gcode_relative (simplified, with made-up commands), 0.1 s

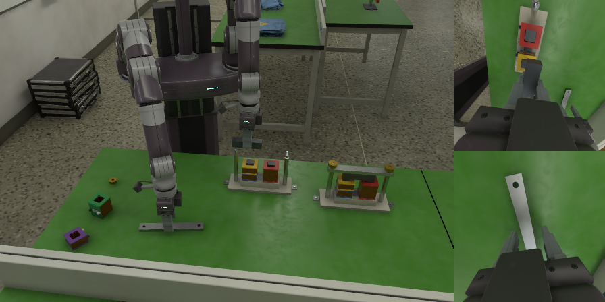R 498 -129 39, 0 -1 -100, 98 -18 0, 50. L 333 162 201, 0 -1 -100, 95 -32 0, 26. Base. Camera 1422 -86 948, -81 13 -58, 17 98 -2

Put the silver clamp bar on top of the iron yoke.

T1 G91 G1 X-0.1 Y0.2 Z-0.6
T2 G91 G1 X1.0 Y13.0 Z-10.6 A-0.1 B-0.1 C0.3 S16.2
